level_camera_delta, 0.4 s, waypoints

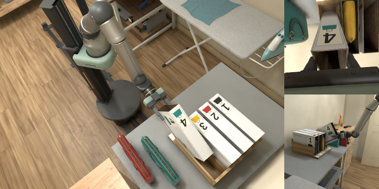R -7 961 436, 59 26 -77, 79 0 61, 57. Base. Camera 1142, -12 86 49, 99 13 0

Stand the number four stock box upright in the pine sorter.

R510582487512499509497 B500500500
